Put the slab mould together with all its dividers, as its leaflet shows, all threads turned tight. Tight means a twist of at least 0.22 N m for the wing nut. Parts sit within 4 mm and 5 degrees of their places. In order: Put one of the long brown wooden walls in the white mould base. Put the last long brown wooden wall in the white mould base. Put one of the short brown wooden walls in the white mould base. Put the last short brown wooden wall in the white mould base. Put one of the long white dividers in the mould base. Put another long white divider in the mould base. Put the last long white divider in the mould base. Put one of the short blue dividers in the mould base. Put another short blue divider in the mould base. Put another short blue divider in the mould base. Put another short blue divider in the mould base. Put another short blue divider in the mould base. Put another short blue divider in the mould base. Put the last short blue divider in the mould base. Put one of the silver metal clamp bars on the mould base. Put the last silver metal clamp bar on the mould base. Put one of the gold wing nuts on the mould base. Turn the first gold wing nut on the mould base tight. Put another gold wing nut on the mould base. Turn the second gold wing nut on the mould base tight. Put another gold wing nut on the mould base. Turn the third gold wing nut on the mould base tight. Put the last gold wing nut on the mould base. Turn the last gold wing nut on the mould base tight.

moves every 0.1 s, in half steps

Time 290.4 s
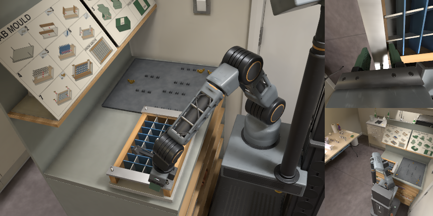C542 R475724402472595510533499594048e550639444

hold
hold
R501476506500502500500
R504450513498506500479
R514430532494514499500
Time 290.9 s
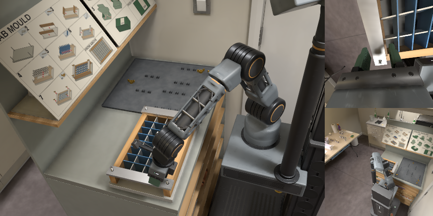C542 R476717404473596510536500593048e552638446

R521428551492524499500
R528440573488534498500
R533460583486542496500
R536478592487546494500
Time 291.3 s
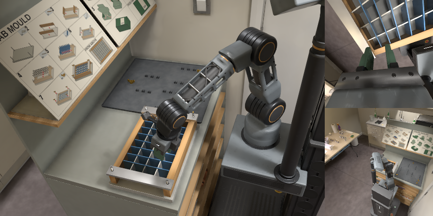C542 R481706418476597508557507582032e562631457

R539490596489548494500
R539498596489548494500
R537504596489548494500
R537510596491548495500
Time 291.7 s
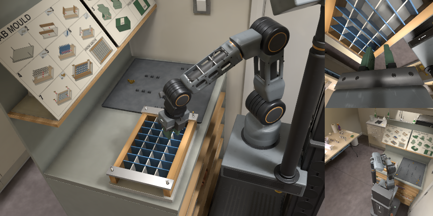C542 R491705442483598506585511552027e574629465

R537514596491548495500
R537514596491548493500
R537512596493548493500
R537514596493548493500
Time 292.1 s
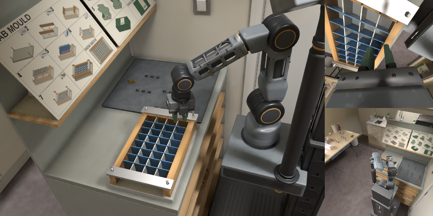C542 R499708463490599504598509516027e583628469

R538516594493548493500
R536520594495548493500
R536528594495546493500
R534540589497546494500
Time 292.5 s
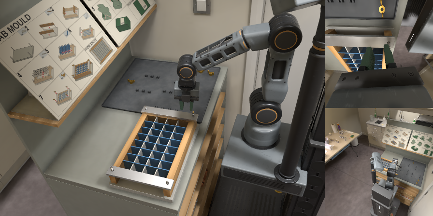C542 R507713483496600501598505481027e586628468

R531552583499542492500
R527568568499534494500
R519580551499524496500
R510576530501514496500
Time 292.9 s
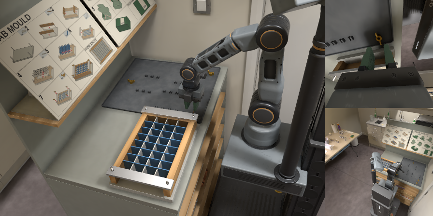C542 R512726496500600500591500459027e578628470

R502560512
R501534504502502500500
R502512500
hold
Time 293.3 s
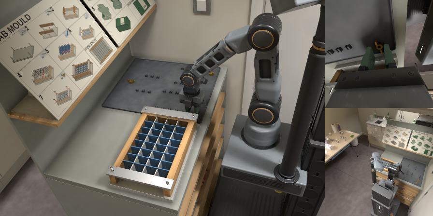C542 R513734497500600501590500457027e573629472

R498500500
hold
hold
hold
R500506500
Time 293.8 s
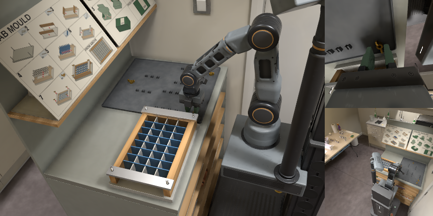C542 R513734497500600501590500457027e573629472

R500514498
R500522498
R500530500
R500528500
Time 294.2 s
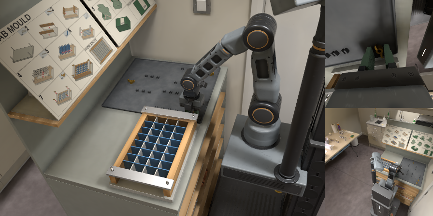C542 R513740497500600501590500457027e569629473

R500522500
R500512500
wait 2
R500498500500500500474
hold
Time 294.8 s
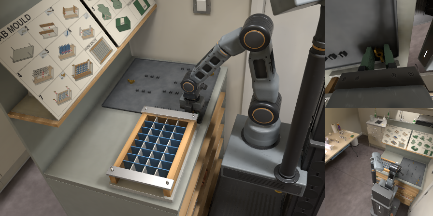C542 R513742497500600501590500457027e567630474

R500500500
hold
hold
hold
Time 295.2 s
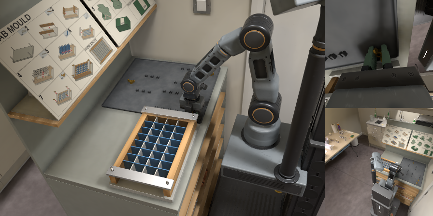C542 R513742497500600501590500457017e567630474

hold
hold
R500470500
R500438500
R500414500
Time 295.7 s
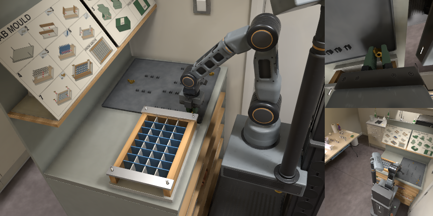C542 R513733497500600501590500457016e572629472

R499404496500498500500
R491410475498486500500
R485426447498472500500
R476452422500460498500
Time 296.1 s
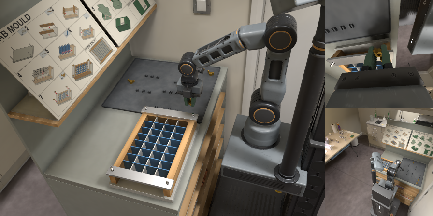C542 R510715489500600501596500470016e584628468

R473476405500452498500
R469488399498448500500
R470490397498446500500
R470492397498448500500
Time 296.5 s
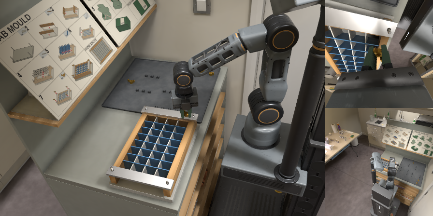C542 R504711467501600501600499509016e583628468

R470492397498448500500
R469492399498448500500
R470492397498448500500
R469492399498448500500
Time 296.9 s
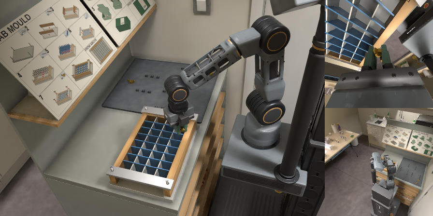C542 R497709445501600501588499547016e575628467

R470492397498446502500
R470492397500446502500
R472492397500448500500
R470494397498448500500
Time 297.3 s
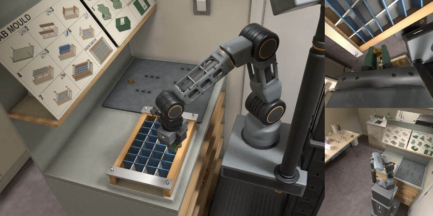C542 R492707425500600501567499574016e565630460

R470498397498448500500
R469510399500448500500
R473524405500452500500
R481540435498466500500
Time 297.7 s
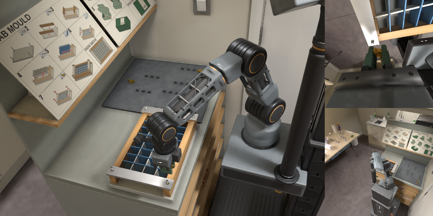C542 R485710402500600501531499595016e554636449

R490548466498482502500
R496532487
R499512496500498500500
hold
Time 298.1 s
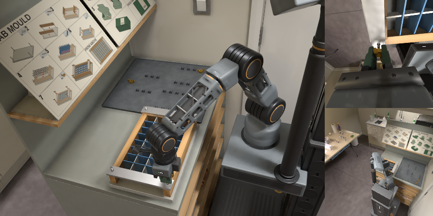C542 R484716399500600501526499597016e550638446

hold
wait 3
R498502502
R498504502
R498512502
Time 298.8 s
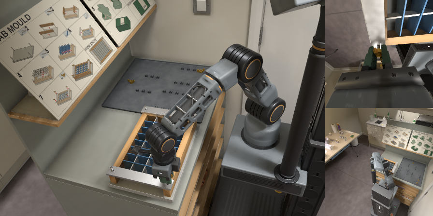C542 R484716399500600501526499597016e550638446

R500518500
R500512500
hold
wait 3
R500504500
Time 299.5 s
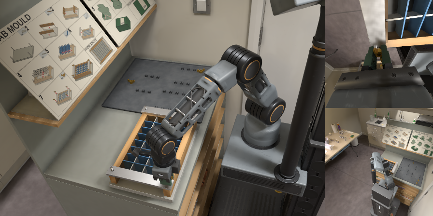C542 R484719399500600501526499597016e549639445

R500508500
R500510500
R500508500
R500506500
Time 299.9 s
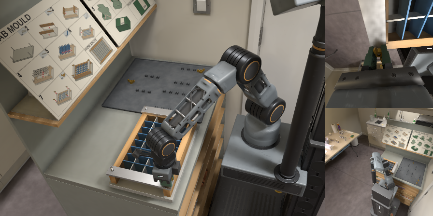C542 R484721399500600501526499597016e549639445

R502502500
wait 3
R502498500500500500530
hold
hold
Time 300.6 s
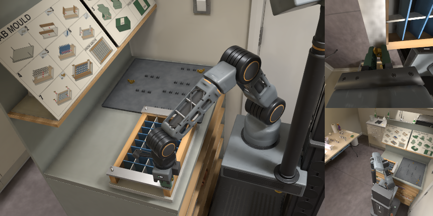C542 R484721399500600501526499597020e549639445

hold
R500500500
hold
hold
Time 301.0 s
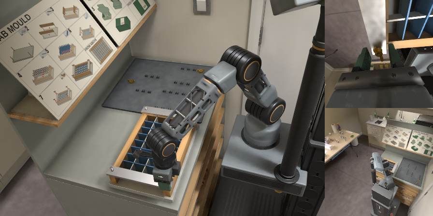C542 R484721399500600501526499597046e549639445

hold
R489500509500498500500
R469502522500496498500
R463502535500494498500
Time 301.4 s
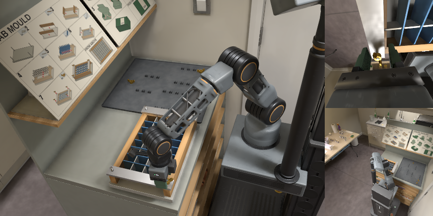C542 R480721402501600501524499597046e547640445

R474502543500492500500
R492500543500490502500
R513500540500492500500
R543500528500492500500
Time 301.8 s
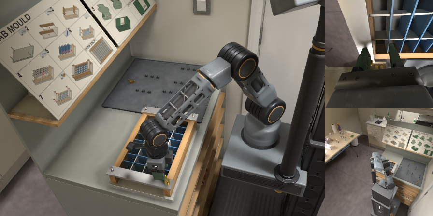C542 R479722410501600501518499598047e547639449

R578498503500492500500
R583498481500492500500
R549500466500492500500
R512500459500492498500
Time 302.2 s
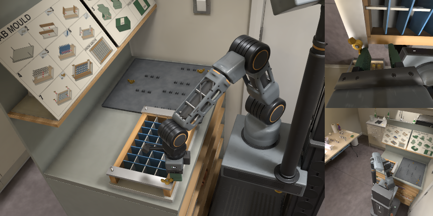C542 R493721407500600501512499599046e556634451

R488500458500492498500
R458500468500490500500
R419500487500490500500
R412500510498492500500
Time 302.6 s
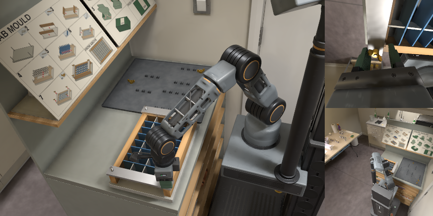C542 R481721402501600501505499600046e548639446

R441502532498492500500
R480498542500492502500
R504498543502494502500
R536500535500492500500
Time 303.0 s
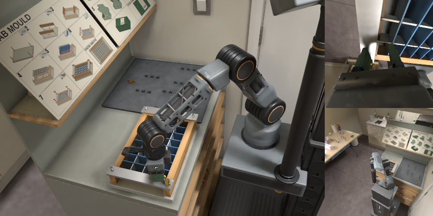C542 R478721410500600501499499600047e546640448

R576500518500492500500
R585498497500492500500
R558498476500492500500
R519500462500492498500
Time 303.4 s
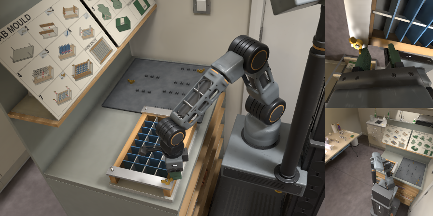C542 R491721409500600500494500600046e555635451

R496502457500492498500
R463500463500490500500
R423500473500490500500
R412500494500492500500
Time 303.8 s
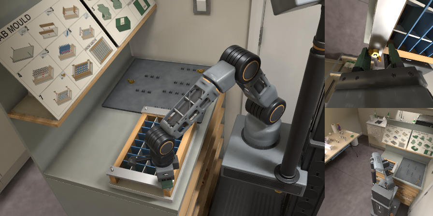C542 R483721401501600501487499599046e548639446

R439502520500494500500
R473498537500492502500
R496498544500492502500
R531500541500492500500
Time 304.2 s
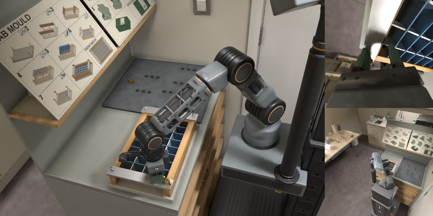C542 R476721408500600501481499598047e544641447

R572500534500492500500
R581498513500492500500
R558498486500492500500
R527500465500492498500
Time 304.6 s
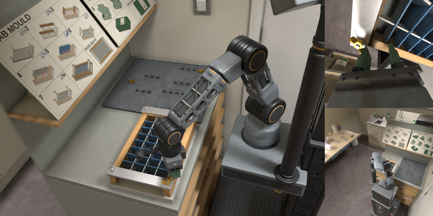C542 R489721410500600500476500597046e554635451

R504500456500492498500
R472500456500490500500
R427500460500490500500
R414500478500492500500
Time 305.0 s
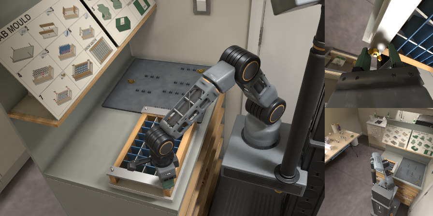C542 R480721400501600501468499595046e548639445

R434502507498492500500
R467500532498492502500
R488500543500492502500
R522500547500492500500
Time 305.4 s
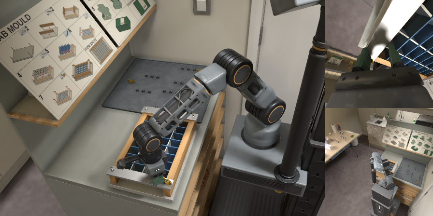C542 R474722405500600500463500593047e543642446

R564498545500492500500
R579498527500492500500
R561498496502492500500
R533500482502494500500
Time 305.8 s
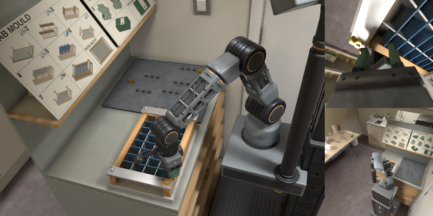C542 R487721411500600501458500591046e553635451

hold
R504500499
hold
hold
R499500480500496500500
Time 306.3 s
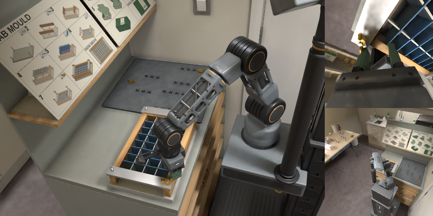C542 R489721409500600501457499590046e554635451

R493500461500492500500
R475500458500492500500
R464500469498492500500
R475502476498496500500
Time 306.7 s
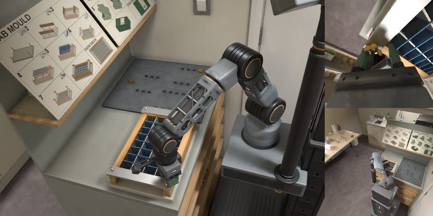C542 R484721402500600501452500587046e549639446

R496506481
R506504489
hold
hold
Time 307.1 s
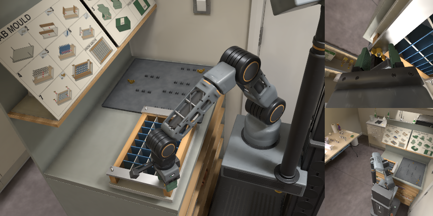C542 R484722399500600501451500587046e548640445

R500500500500500500474
hold
hold
hold
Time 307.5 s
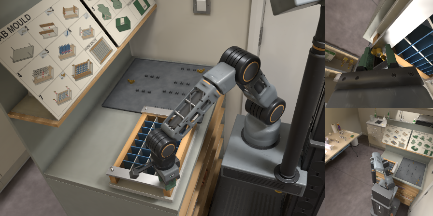C542 R484722399500600501451500587029e548640445

hold
hold
hold
hold
R500500500500536500500
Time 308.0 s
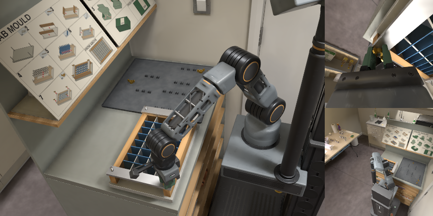C542 R484722399500600501455500589021e548640445

R500500500500570500500
R500500500500582500500
R500500500500582500500
R500500500500582500500
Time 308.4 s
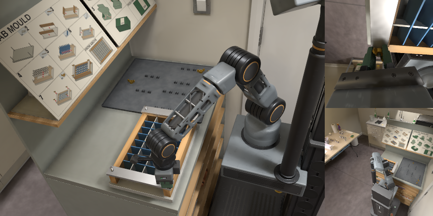C542 R484722399500600501515499599021e548640445

R500500500500582500500
R500500502500584500500
R500498502500582500500
R500498500500584500500
